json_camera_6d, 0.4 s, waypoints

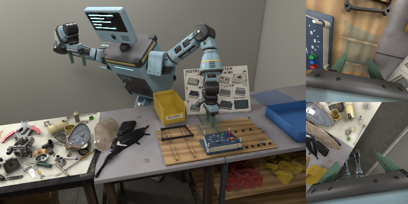R -475 -250 1468, 7 89 46, -81 -22 55, 110. L 327 112 1329, 7 89 46, -16 -44 88, 59. Base. Camera 792, -7 -89 -46
{"right": {"position": [-0.475, -0.250, 1.468], "rotation": [-0.588, 0.405, -0.701, -0.806, -0.219, 0.550], "gripper": 0.110}, "left": {"position": [0.327, 0.112, 1.329], "rotation": [-0.985, 0.135, -0.109, -0.158, -0.440, 0.884], "gripper": 0.059}, "base": [0.000, 0.000, 0.000]}

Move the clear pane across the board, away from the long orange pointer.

{"right": {"position": [-0.475, -0.251, 1.468], "rotation": [-0.588, 0.406, -0.700, -0.806, -0.220, 0.549], "gripper": 0.110}, "left": {"position": [0.327, 0.114, 1.330], "rotation": [-0.983, 0.141, -0.114, -0.165, -0.439, 0.883], "gripper": 0.096}, "base": [-0.001, 0.000, 0.000]}
